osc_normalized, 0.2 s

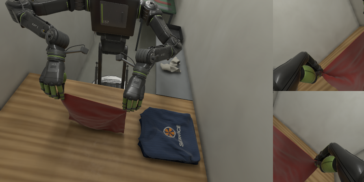R 658 -179 306, 31 0 -95, 95 3 31, 0, tips 16 46 124, 22 53 127, 5 48 125, -13 47 122, -28 49 109. L 694 87 305, 30 -8 -95, -91 29 -31, 0, tips 13 -44 123, 21 -49 125, 2 -50 126, -13 -47 122, -28 -49 109. Base. Camera 999 29 827, -60 16 -79, 4 98 17

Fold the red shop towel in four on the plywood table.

[-0.062, 0.018, -0.063, -0.004, 0.030, -0.001, 1.00, 0.000, 0.000, 0.000, 0.000, 0.000, 0.000, 0.000, 0.000, 0.000, 0.000, 0.000, 0.000, 0.000, 0.000, 0.000, -0.063, 0.003, -0.059, 0.012, 0.026, -0.001, 1.00, 0.000, 0.000, 0.000, 0.000, 0.000, 0.000, 0.000, 0.000, 0.000, 0.000, 0.000, 0.000, 0.000, 0.000, 0.000, 0.000, 0.000, 0.000]
